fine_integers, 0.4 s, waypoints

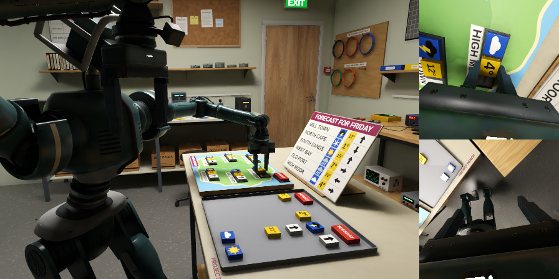R 358 -213 366, 0 0 -100, 0 -100 0, 110. L 393 548 44, 1 0 -100, 84 54 0, 35. Base. Camera 648 -583 433, -40 89 -22, 92 40 -2
35798,-21339,36567,-31416,-2,7,11000,39297,54768,4388,15049,27487,2,3488,0,0,0

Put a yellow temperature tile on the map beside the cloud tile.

35797,-21344,36567,-31415,-1,6,11000,39318,54749,3992,15048,27481,10,2688,2,2,0
